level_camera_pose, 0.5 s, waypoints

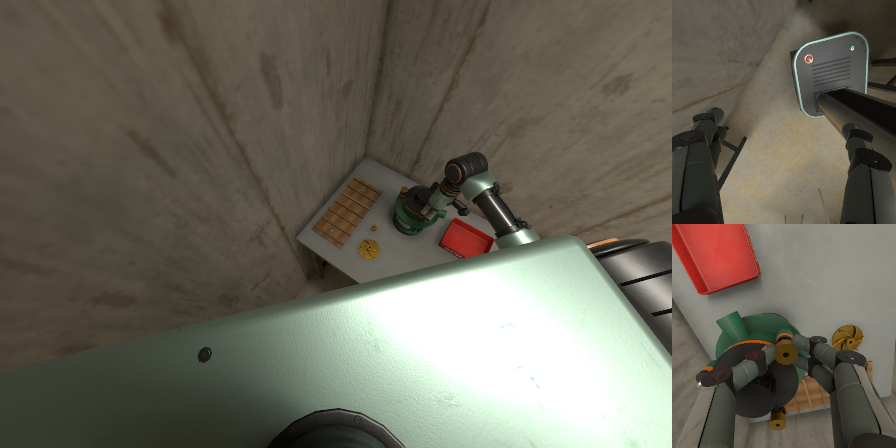R 318 672 363, 0 100 1, -76 0 -65, 14, tips 0 -16 145, 12 16 146, -12 15 146. L -273 813 -107, 0 100 0, 100 0 -4, 126, tips 0 75 146, 12 -74 147, -12 -74 147. Base. Camera 867, 0 90 44, 100 0 0
R579668341500600501424500435014t500500500i500500500m500500500 L432703223500600500600500496126t500500500i500500500m500500500 B500500500

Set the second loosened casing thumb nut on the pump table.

R579667341499600500514500401000t500516493i500488495m500488496
